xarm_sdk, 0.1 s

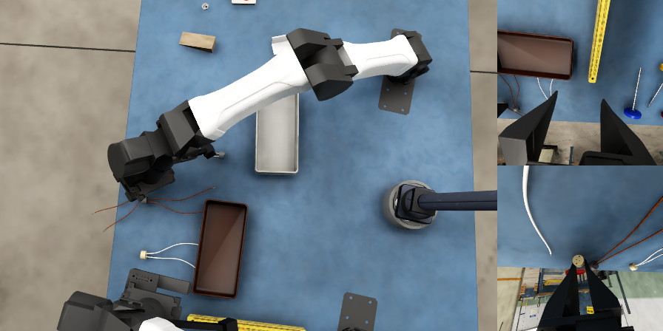R 537 73 17, 43 43 -79, -73 69 -2, 16. L 396 295 111, 0 -2 -100, 1 100 -2, 75. Camera 309 151 915, 4 -18 -98, -98 -22 0
right.set_servo_cartesian([536.8, 73.0, 17.4, -178.6, 37.4, -132.4])
right.set_gripper_position(180)
left.set_servo_cartesian([396.3, 294.6, 111.3, -178.7, 0.2, 179.5])
left.set_gripper_position(850)

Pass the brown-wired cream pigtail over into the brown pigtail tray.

right.set_servo_cartesian([537.1, 73.2, 17.7, -178.6, 37.4, -132.4])
right.set_gripper_position(156)
left.set_servo_cartesian([401.8, 288.5, 112.3, -176.9, 1.7, 181.5])
left.set_gripper_position(783)
